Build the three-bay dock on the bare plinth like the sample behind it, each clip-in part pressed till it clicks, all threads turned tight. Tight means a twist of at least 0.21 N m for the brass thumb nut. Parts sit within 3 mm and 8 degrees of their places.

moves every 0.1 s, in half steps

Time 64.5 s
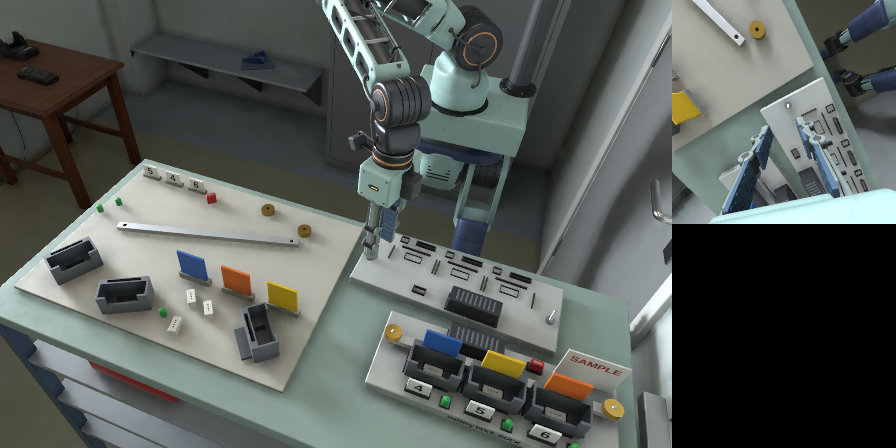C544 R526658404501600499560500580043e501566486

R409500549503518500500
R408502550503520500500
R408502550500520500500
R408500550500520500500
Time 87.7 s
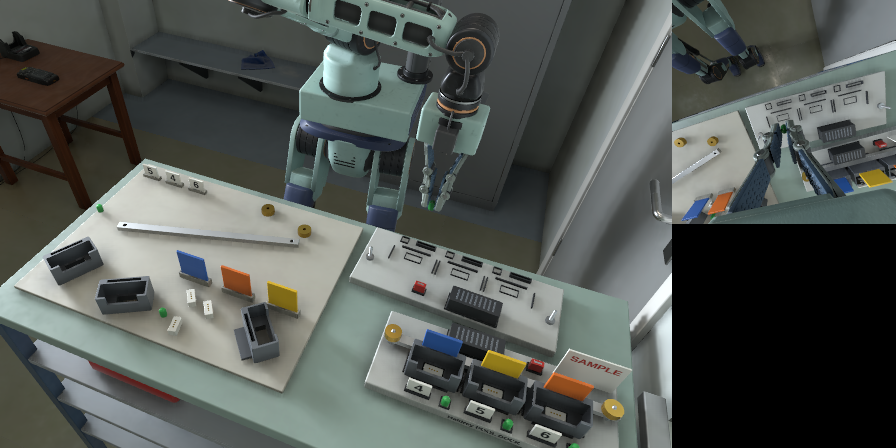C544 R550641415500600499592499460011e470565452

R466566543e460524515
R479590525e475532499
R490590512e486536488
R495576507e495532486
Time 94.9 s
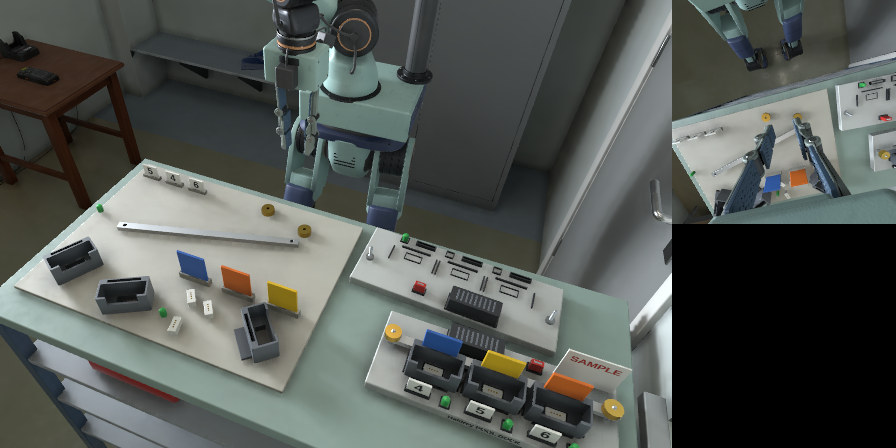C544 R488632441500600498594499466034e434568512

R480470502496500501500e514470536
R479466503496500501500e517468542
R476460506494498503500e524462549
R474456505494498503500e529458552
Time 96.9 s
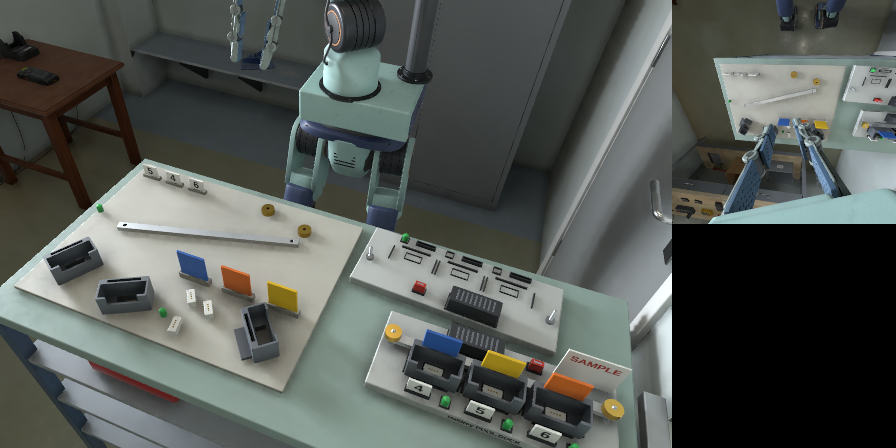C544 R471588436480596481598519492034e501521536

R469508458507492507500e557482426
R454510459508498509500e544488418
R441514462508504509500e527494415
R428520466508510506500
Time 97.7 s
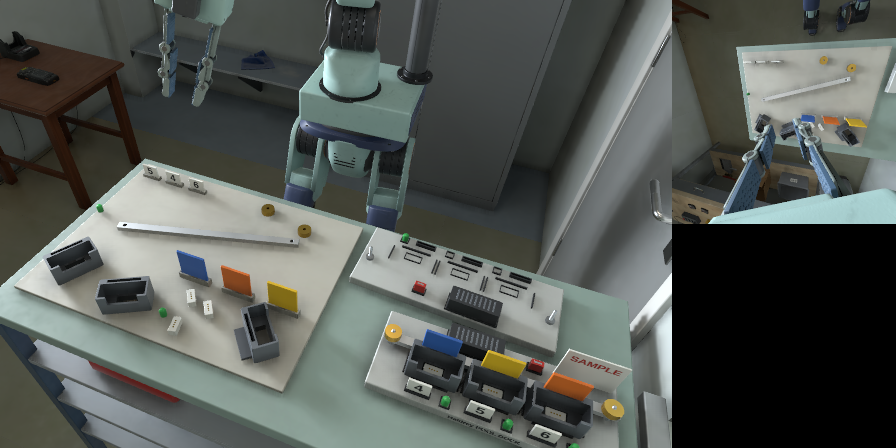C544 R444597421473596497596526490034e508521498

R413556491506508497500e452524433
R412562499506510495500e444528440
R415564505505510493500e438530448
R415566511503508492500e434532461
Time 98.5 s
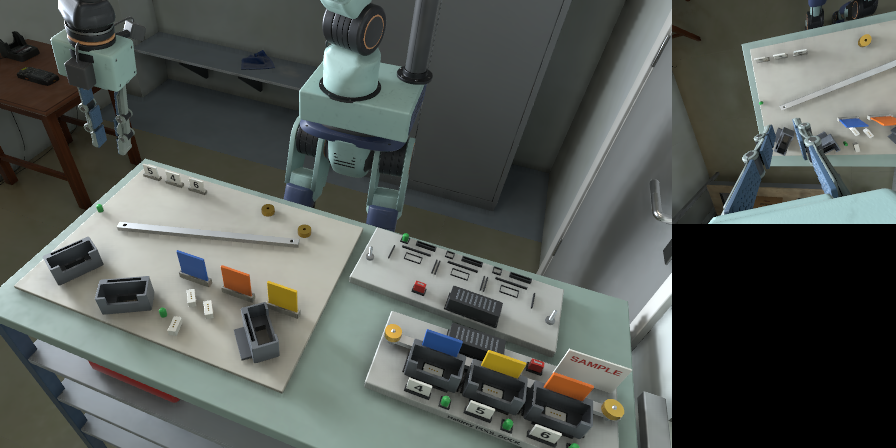C544 R408625425486599506596515478034e480535478

R438562530498508491500e438534500
R442558532495508491500e440534503
R449554531495508491500e446532506
R456548529496508493500e452530509
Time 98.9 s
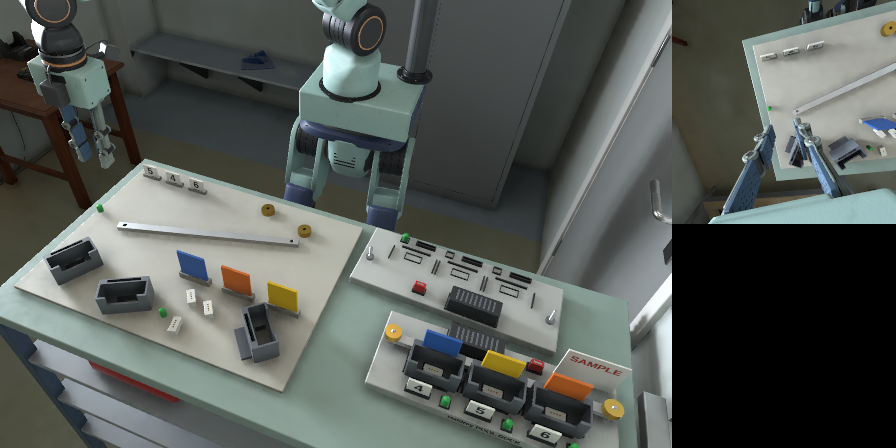C544 R395638431494600504596507472034e467543478

R462542527496506493500e457526512
R466538526495506494500e463524513
R472532523496506496500e470520514
R479526519497504497500
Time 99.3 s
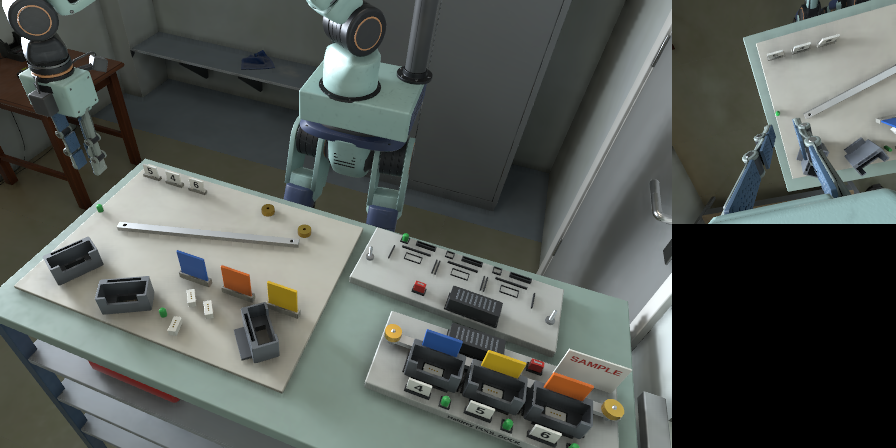C544 R388646437499600501594501467034e458548481

R484520515497504497500
R488514511
R494508505
hold
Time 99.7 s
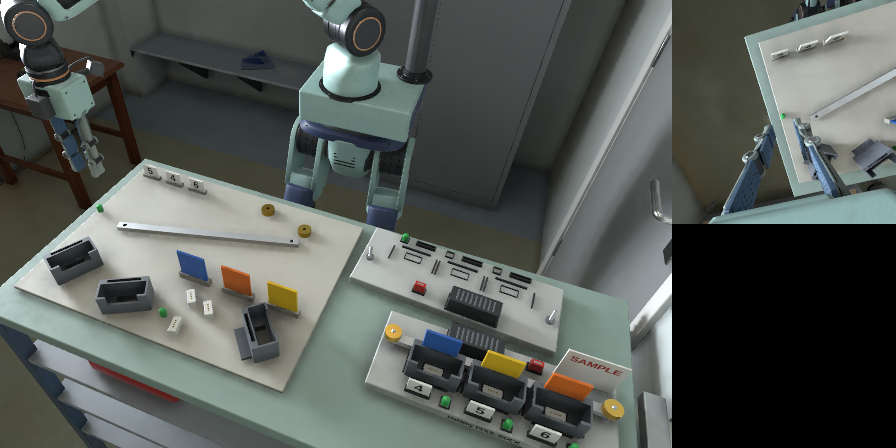C544 R385650439501600500594499465034e456551482

R499500501
hold
hold
R500512497
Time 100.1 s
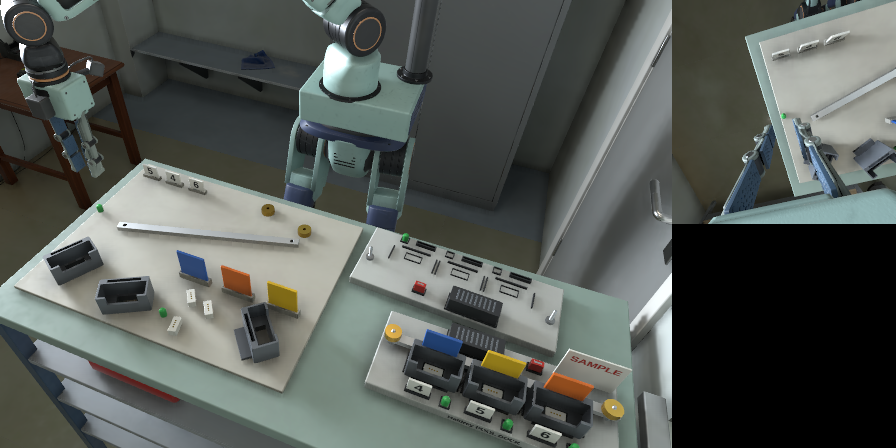C544 R385650439500600500594500465034e456551482

R500528497
R499552496
R497568494499500501500
R496570493
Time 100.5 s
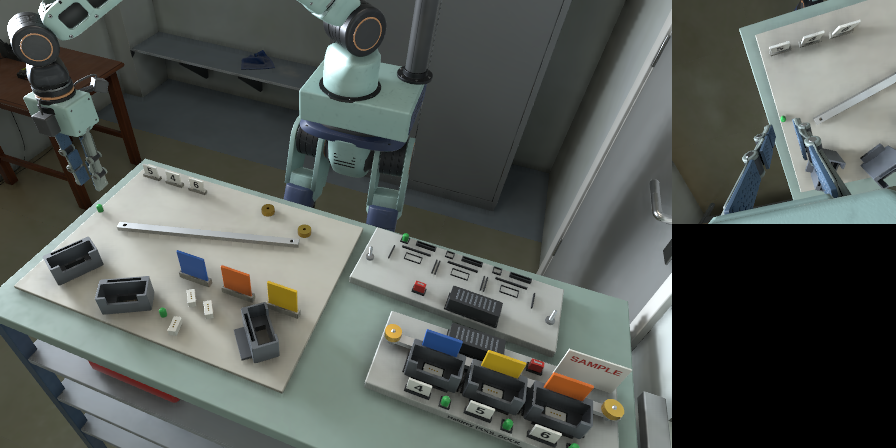C544 R384660438500600500594500465034e453554480

R497558494
R500540497
R501526499
R500510500
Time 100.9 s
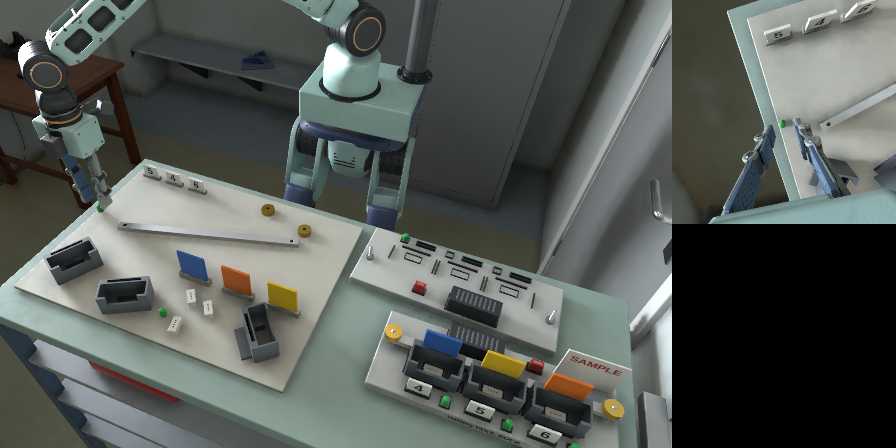C544 R384669437500600499594500465034e451559479

hold
hold
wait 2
R499506501500498500500
R497512503
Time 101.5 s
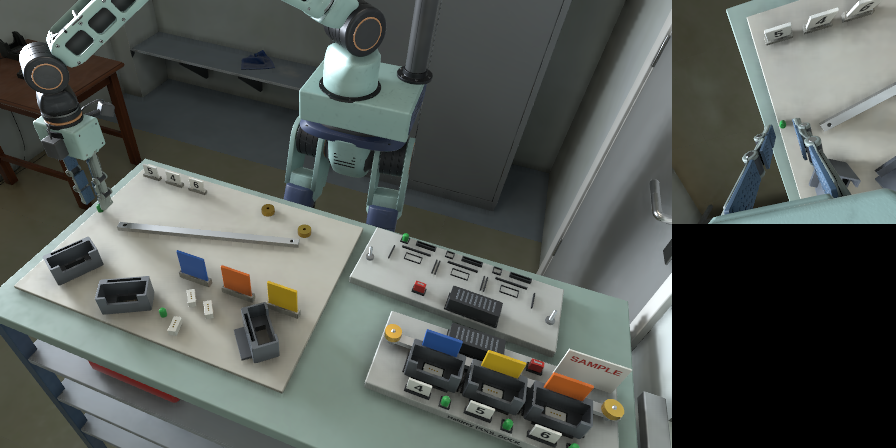C544 R384670438500600499594500466034e450559478

R497518503
R499520501
R501518501
R501512501
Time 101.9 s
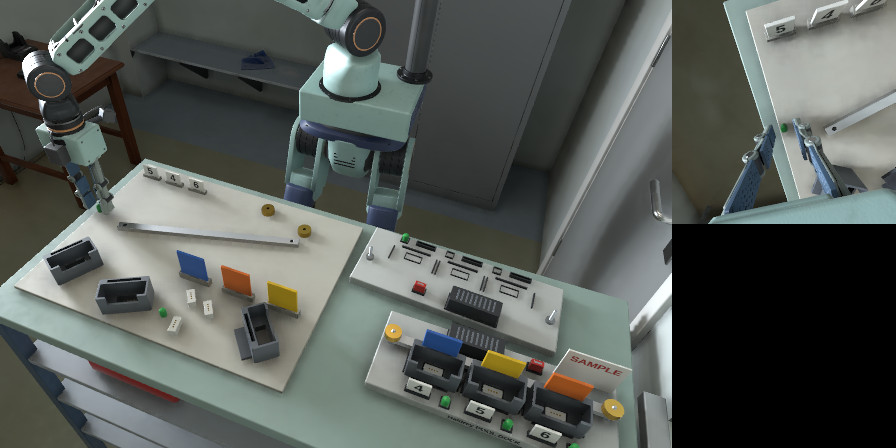C544 R384674438500600499594500466034e449561478

hold
hold
R500500500499500501466
hold
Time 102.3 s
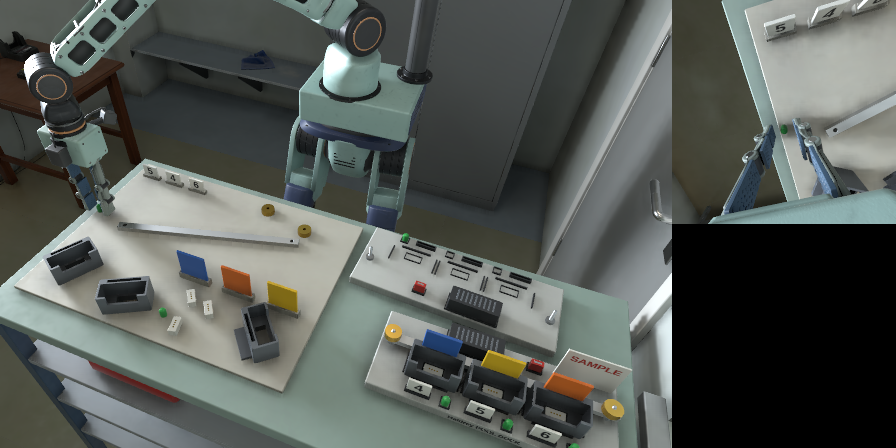C544 R384675438499600499594500466033e449561478

hold
hold
hold
hold
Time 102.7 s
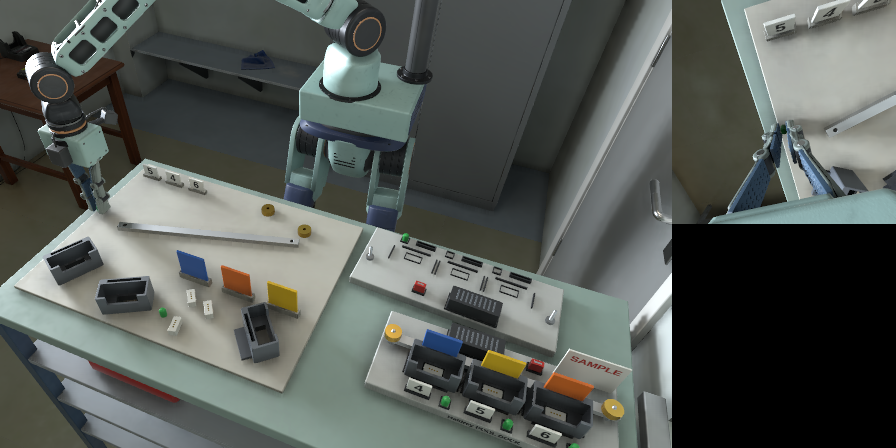C544 R384675438499600499594500466011e449561478

hold
hold
R500484500
R503466497
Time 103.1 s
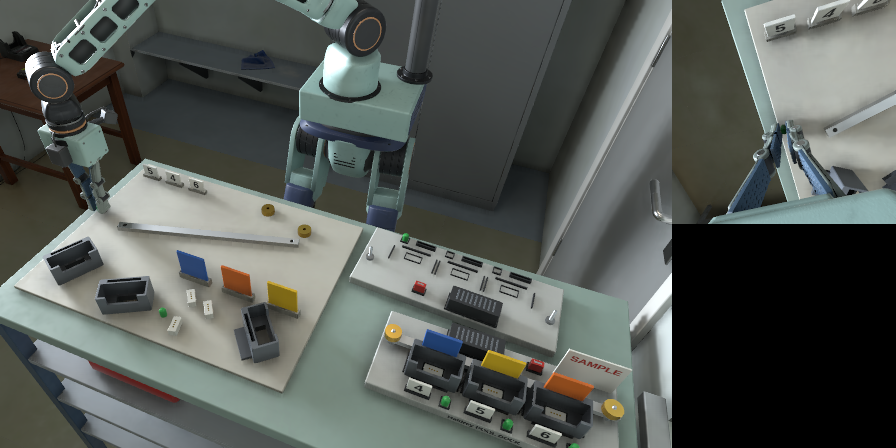C544 R384674438499600499594500466010e450560479

R520446495
R543438493
R571444489501500499500
R594462484
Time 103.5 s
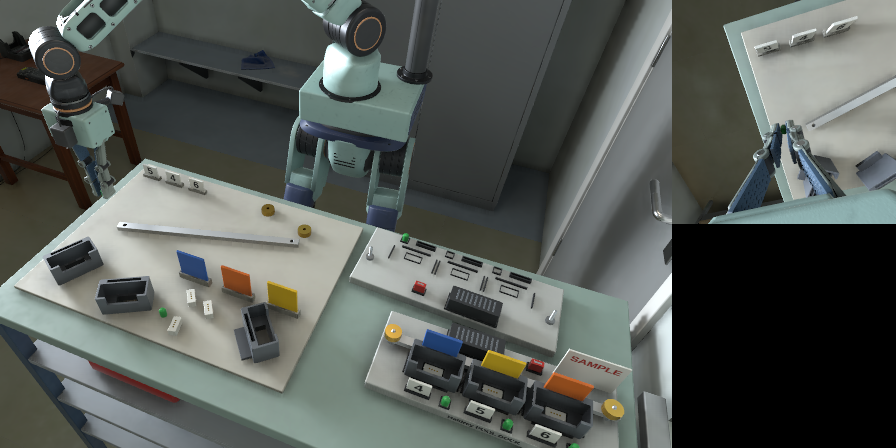C544 R392662437499600498594501466010e458550480

R604480483
R607488483
R605494482
R604498480
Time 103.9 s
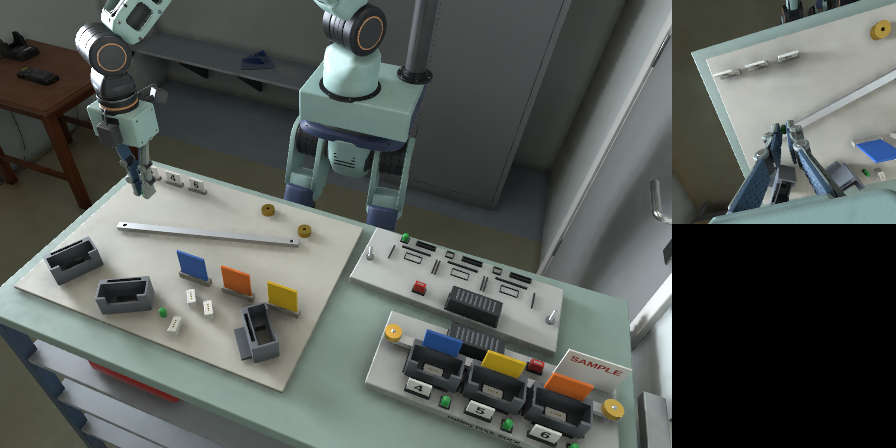C544 R415658433499600499594501466010e471539481

R607500480500502497500
R608498482
R605498482
R605500482
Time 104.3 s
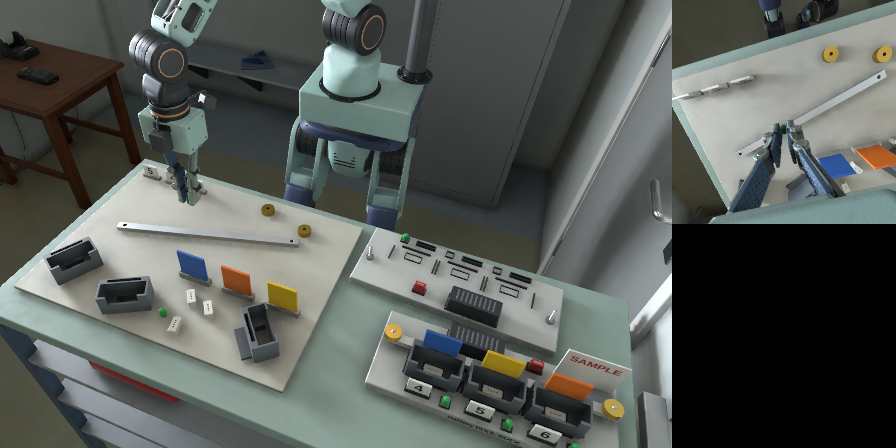C544 R438658429499600499594500465010e483532481

R605500482
R605500482500502500500
R605500482
R604500483
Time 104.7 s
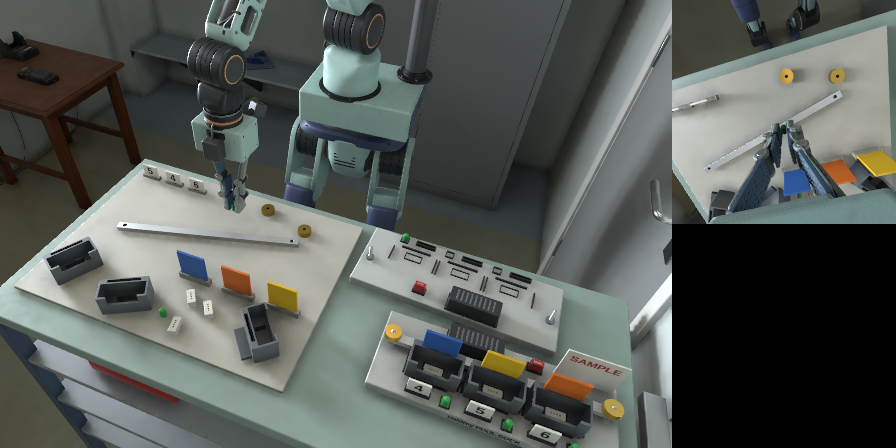C544 R462658425499600499593500464010e493528482

R605500482
R605500482501502499500
R605500482
R605500482
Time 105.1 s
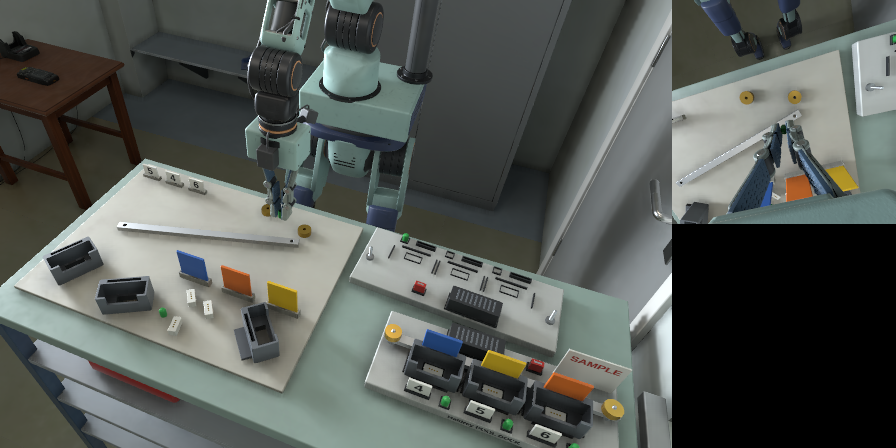C544 R485658421499600499593500463010e502527481

R604500483
R604500483
R605500482499502499500
R607500480
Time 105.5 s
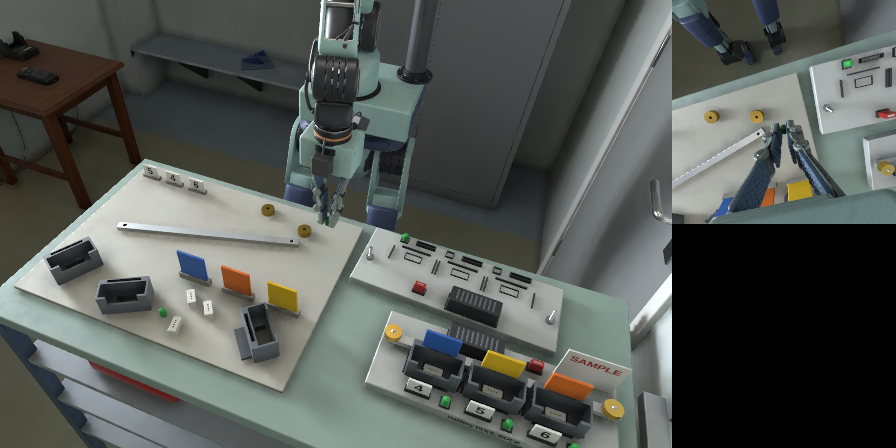C544 R508658417500600499593500463010e510526480

R604500480
R605500482
R605500482
R607500480
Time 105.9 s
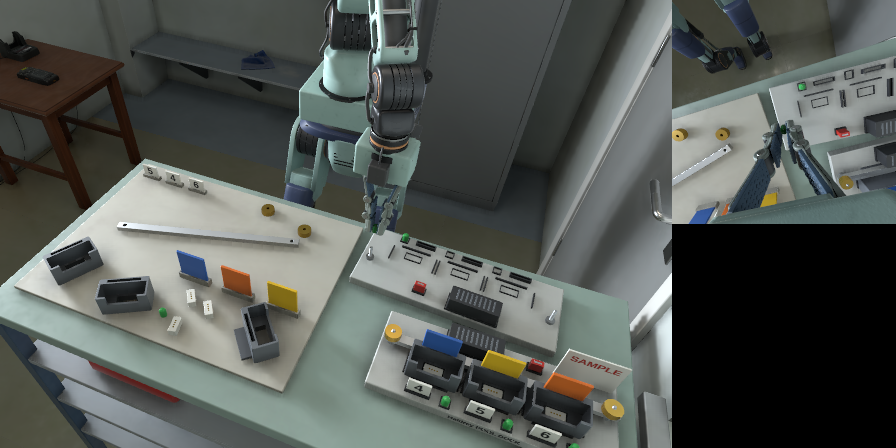C544 R531658413500600499593500462010e518528476

R606500479499502499500
R607500480
R607500480
R605500482
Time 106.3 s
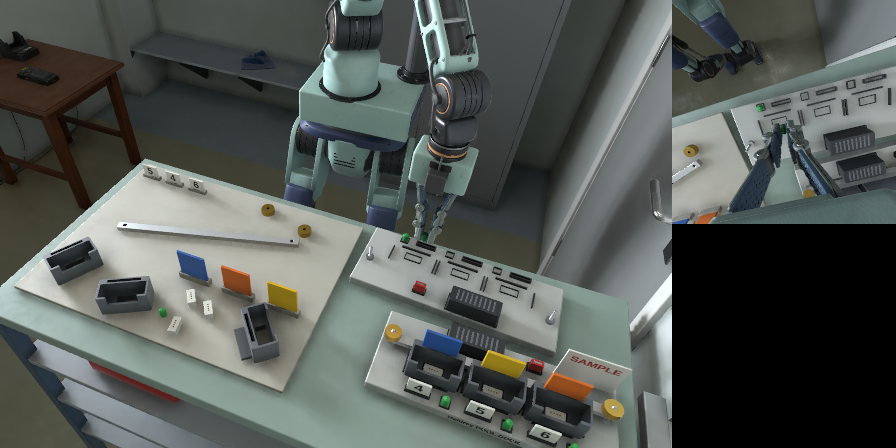C544 R554658409500600499592500462010e527532471

R604504480
R604506480500502500500
R600512481
R594518484
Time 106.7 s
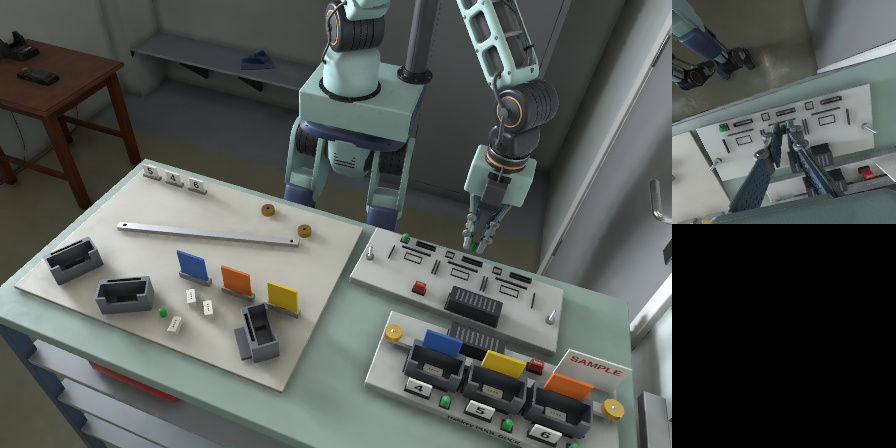C544 R577660405500600500592500461010e538538465

R576526487
R553532489
R526532495
R507526499
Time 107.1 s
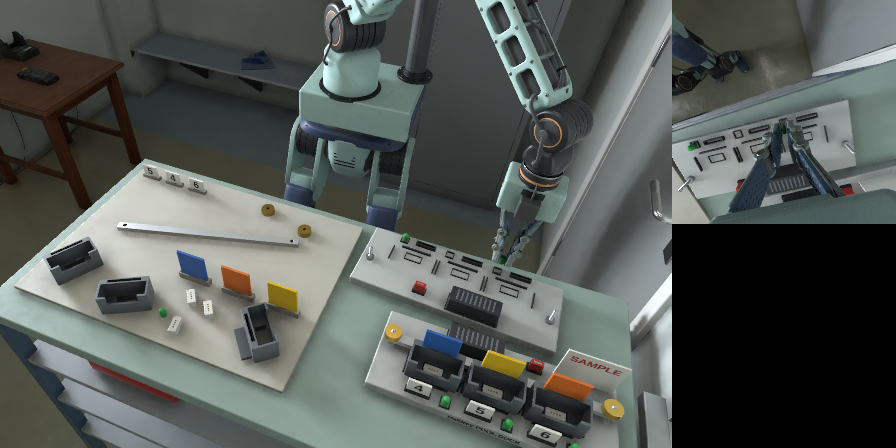C544 R589666403500600500592500461010e545545461

R500514500
hold
hold
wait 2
R500506500
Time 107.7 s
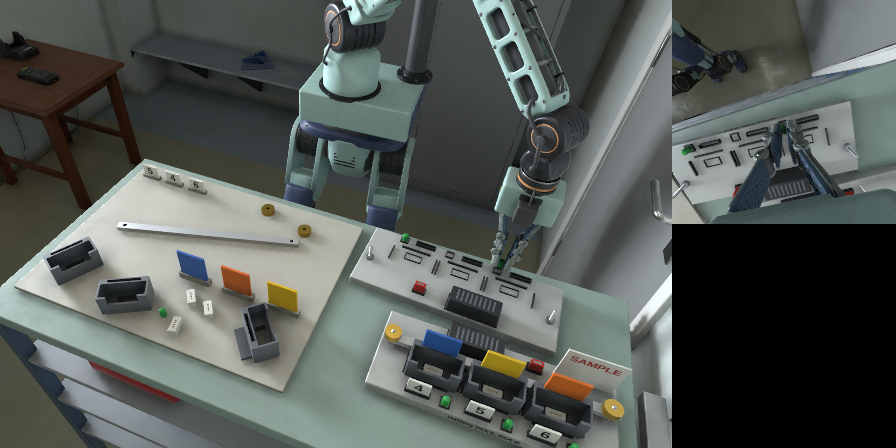C544 R589668403500600499592499461010e546546460

R499510501501500499500
R499512501
R497512500
R500512500
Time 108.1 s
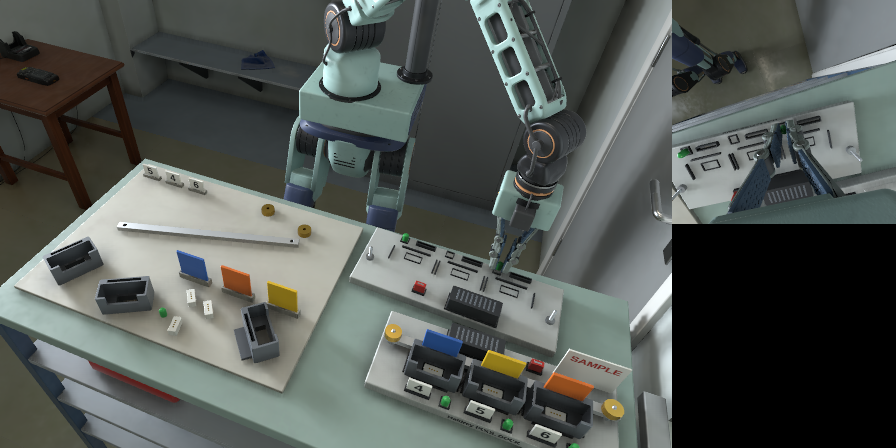C544 R588670404501600500592499461010e546547459

R500510500
R500506500
hold
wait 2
R501506501
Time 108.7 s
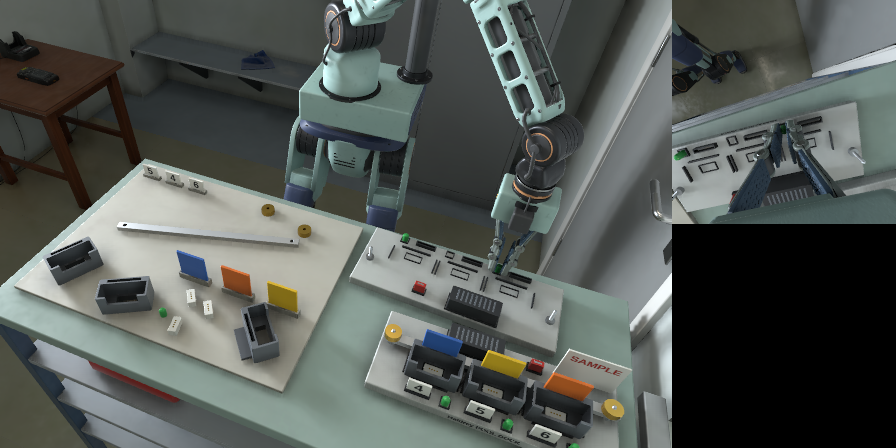C544 R588671403501600500592499461010e546547459

R501508501
R500512500
R500516500
hold
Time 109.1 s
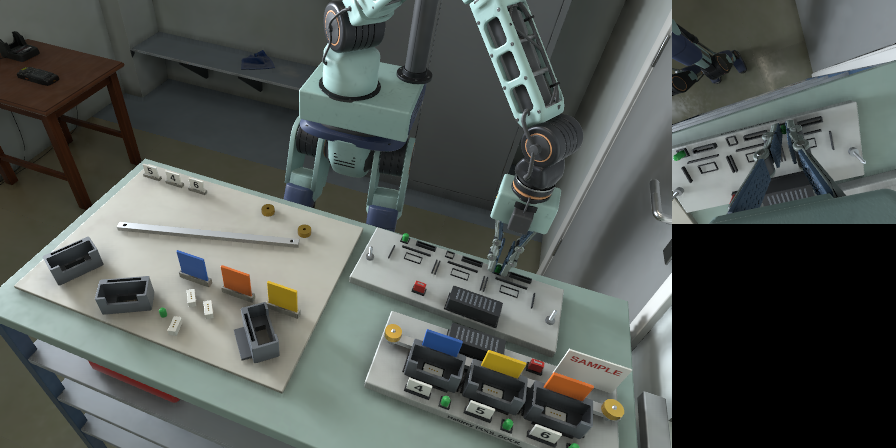C544 R588672403501600499592499461010e546548458

R501514501
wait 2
R501508501
R501504501
R501500501
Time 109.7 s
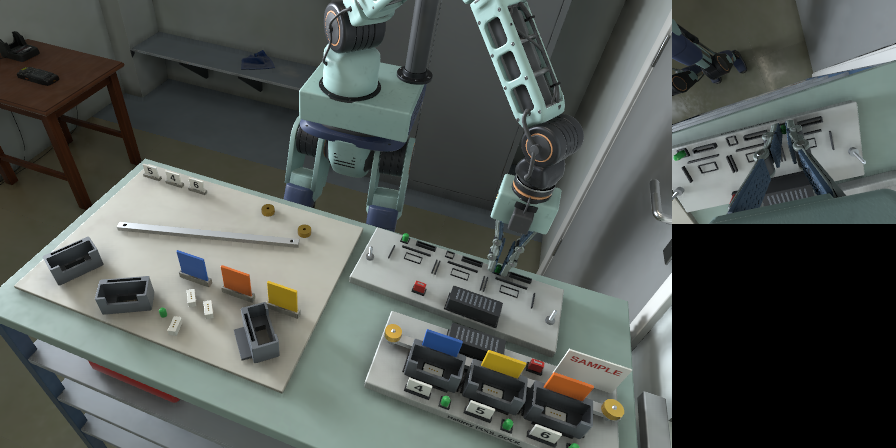C544 R588672403501600500592499461010e546547459

R501498501
R501496501
hold
hold
R500500500
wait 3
R500500500500500500511
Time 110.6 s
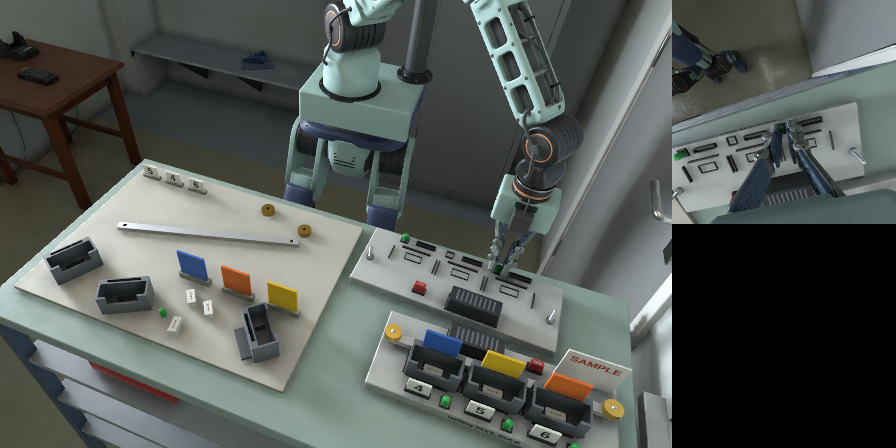C544 R588672403501600500592499461011e546547459

hold
hold
hold
R500492500
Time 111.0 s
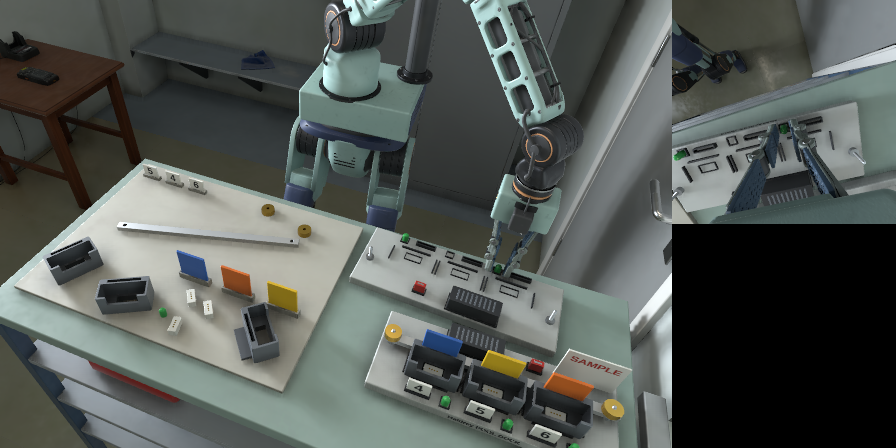C544 R588672403501600500592499461022e546547459

R501476501
R494458500
R475438496500498500500
R449434489500494500500
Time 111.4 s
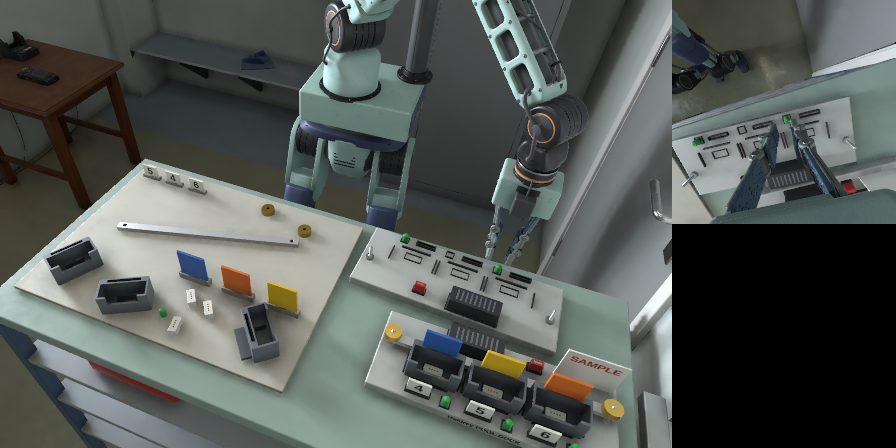C544 R585661403501600499592499462022e543543462

R420446484500490500500
R400468480501488501512
R392484480501486501500
R392492480500484500500
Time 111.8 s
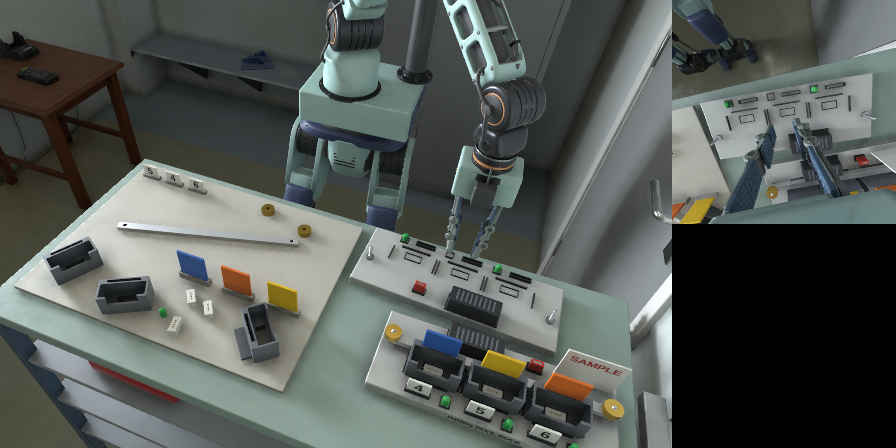C544 R564655399501600499596499471034e532537465

R390496479500482500500
R389498477500480500500
R390500479501480501500
R392500480501480501500
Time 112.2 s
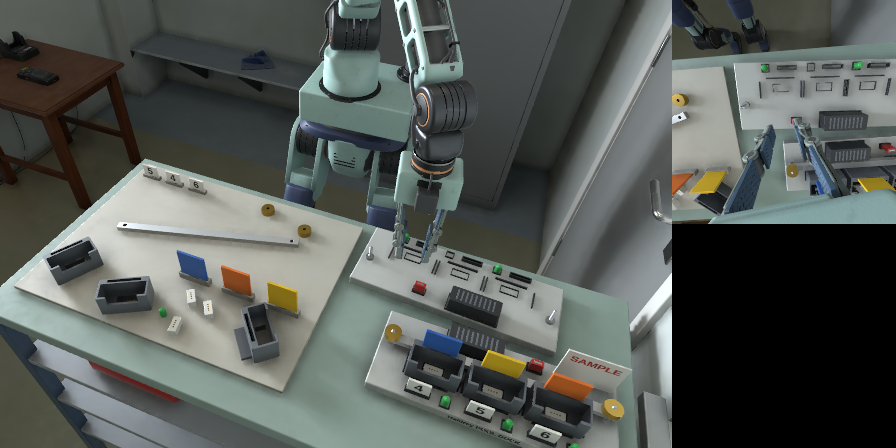C544 R540654394501600500599499485034e520535465

R390500479499478501500
R390502479499476501500
R390500479501476501500
R393500479501478501500
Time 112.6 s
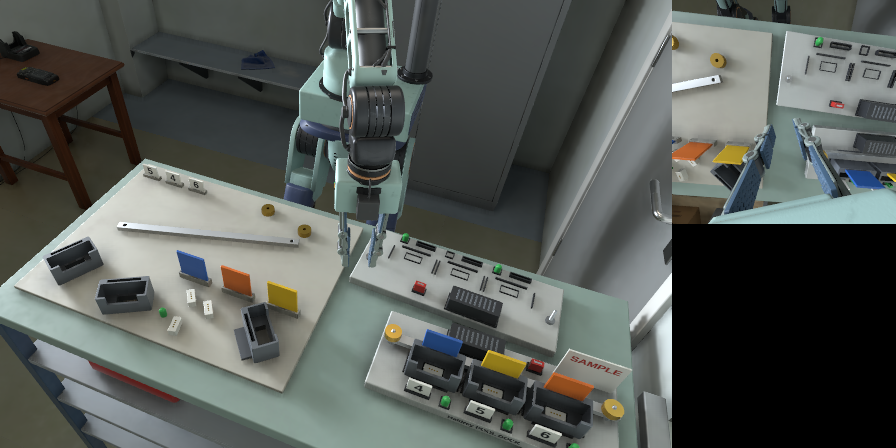C544 R516654389501600500600499503034e510536463

R393500479499478501500
R390500479499476501500
R390500479500476500500
R390500479500476500500
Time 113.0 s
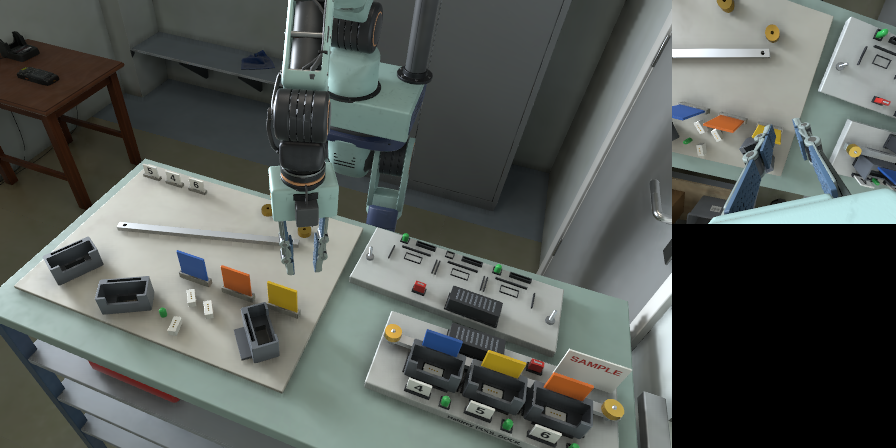C544 R492654384501600500598499520034e499540461

R392502480499478501500
R390500479499478501500
R392500477499480501500
R392502477499482501500
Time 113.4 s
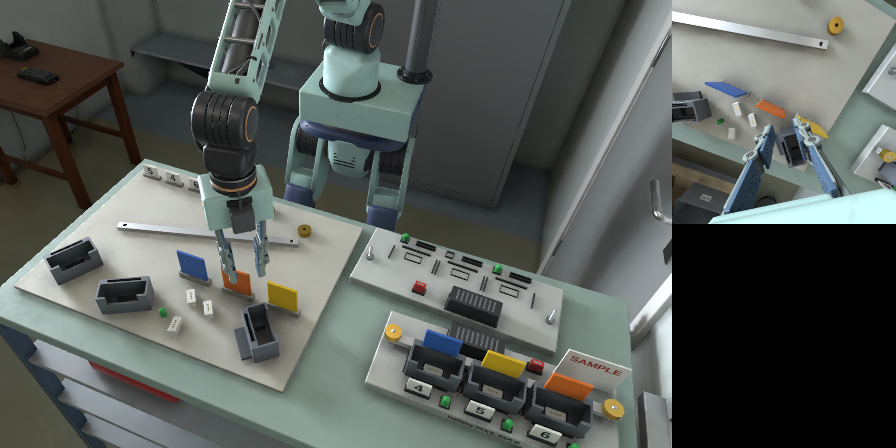C544 R468654380501600499594500535034e487546458

R390504479499482501500
R390506479500482500500
R396510479501486501500
R406514481500488503500
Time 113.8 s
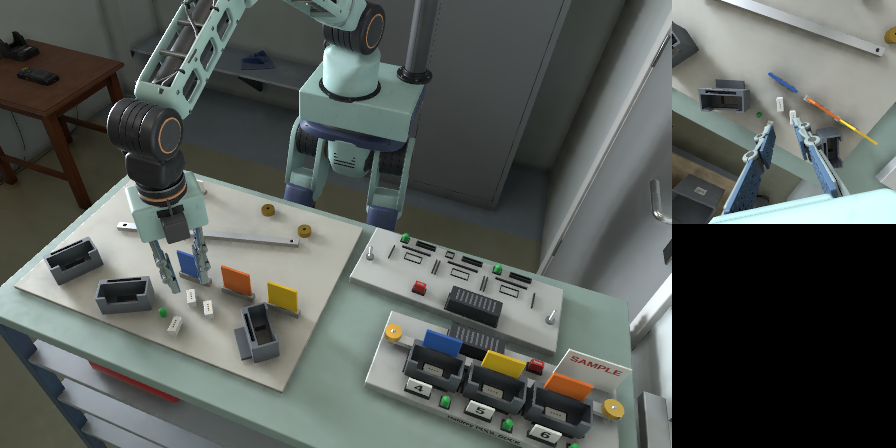C544 R445656375501600500589500546034e476558454

R423520484499490501500
R444524489499494501500
R468524492
R486520497
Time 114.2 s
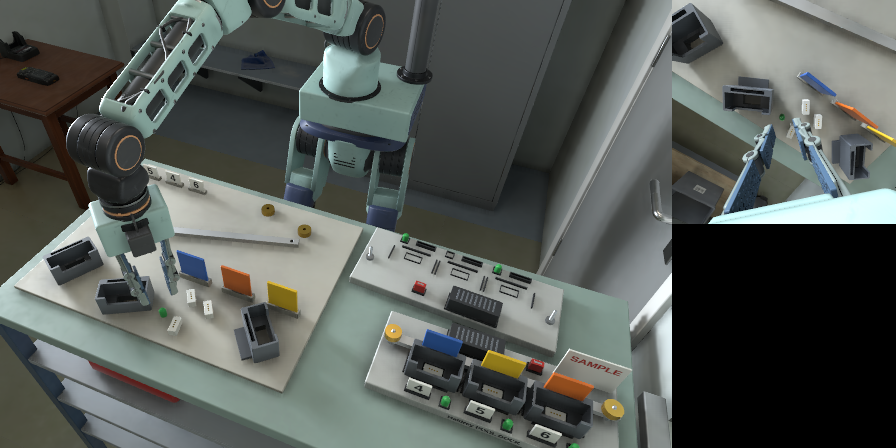C544 R435661373500600499587500550034e470568451

R494510500499500501500
hold
hold
hold
hold
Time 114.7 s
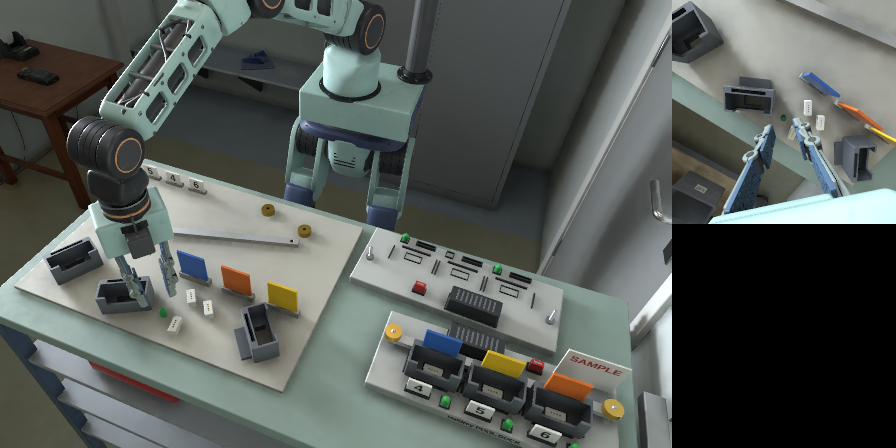C544 R434661373500600499587501550034e469568451

R500508500
R500520500
R499534501
R499544501
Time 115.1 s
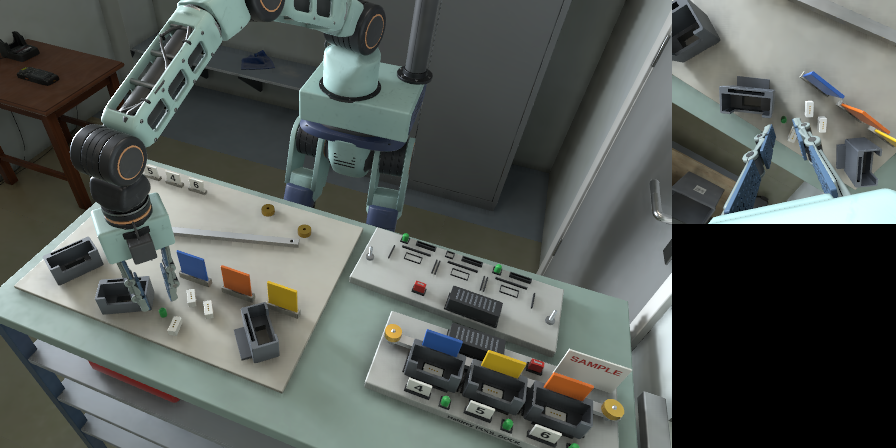C544 R434665373500600499587501550034e469570450

R499544501
R500536503
R500524500
R500514500
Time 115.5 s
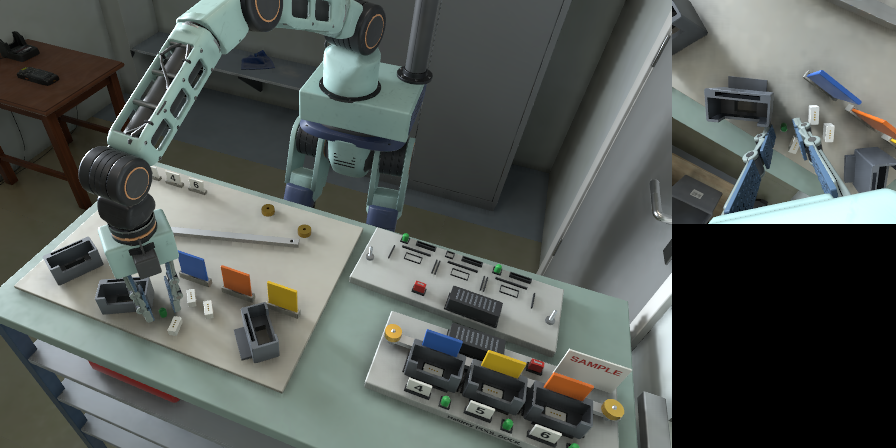C544 R434673373500600499587501550034e468573449

R500508500
hold
hold
R500500500500500500467
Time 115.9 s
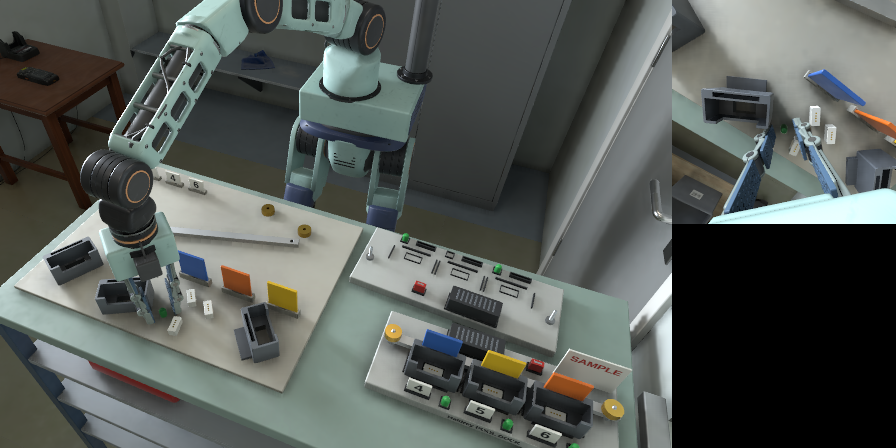C544 R434674373500600499587501550034e468573449

hold
hold
hold
hold
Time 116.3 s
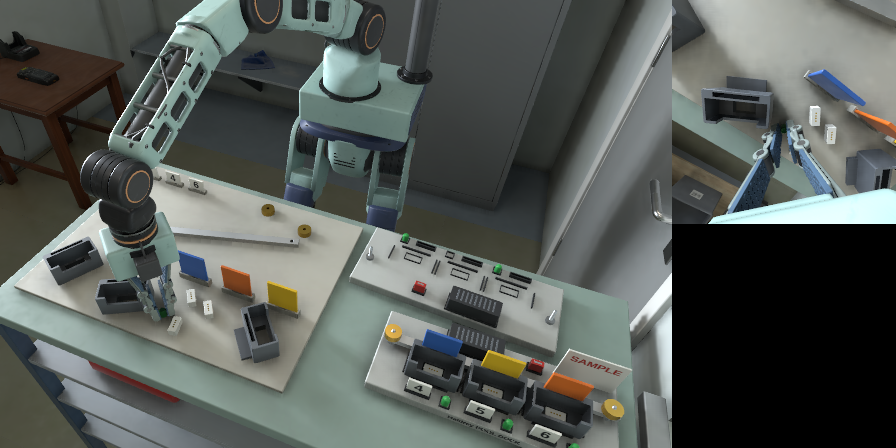C544 R434674373500600499587501550011e468573449

hold
hold
hold
R500484500
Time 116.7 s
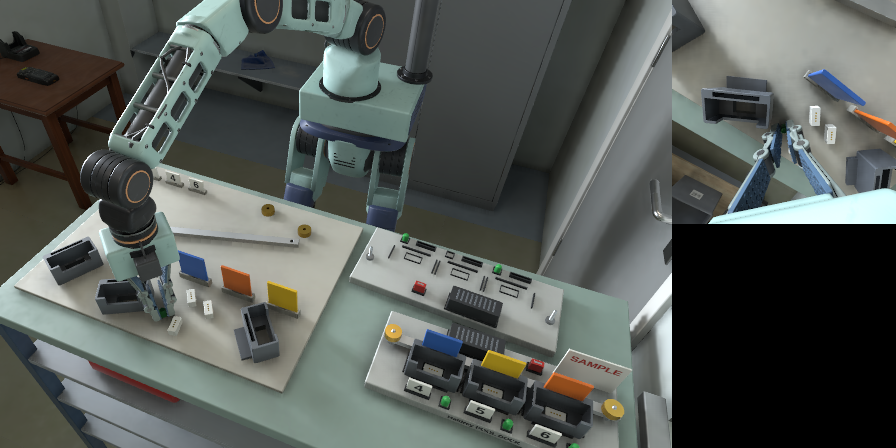C544 R434674373500600499587501550011e468573449

R501466499
R507440502
R517422504
R542422513
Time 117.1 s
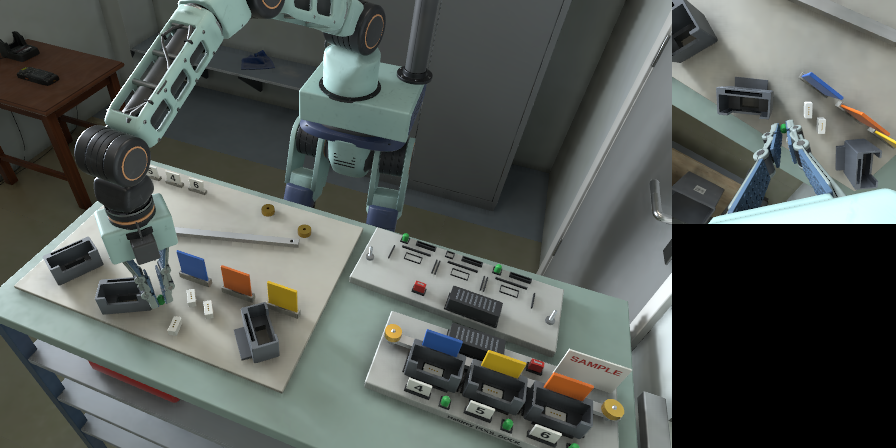C544 R435662373500600498587501550011e470567451

R571436521503498500500
R590456526
R598472529501498499500
R601486530
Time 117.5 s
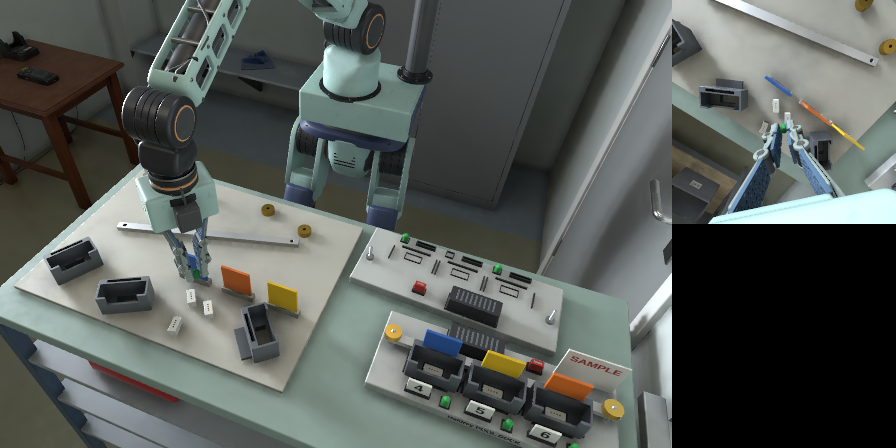C544 R453652379499600499586501551011e479551458

R604492530501498499500
R604498530501496499500
R604500530
R601500530500496500500
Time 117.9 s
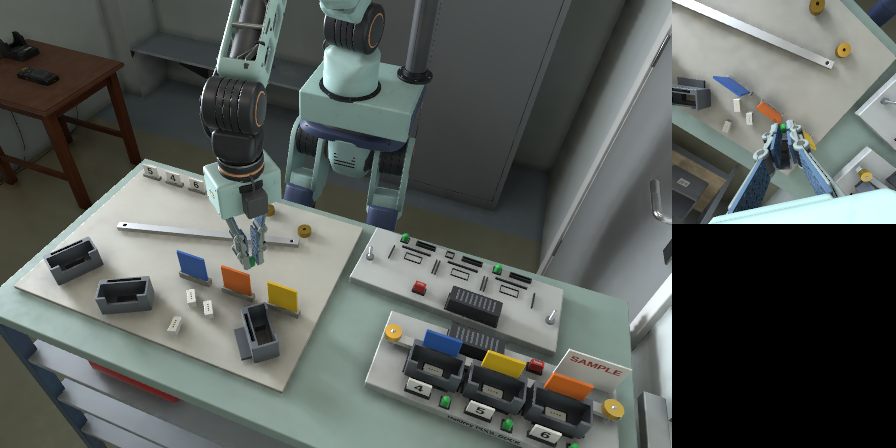C544 R476651385500600499585501553011e489541463

R602498531
R604498530501496499500
R604500530e532480517
R602500531501498499500
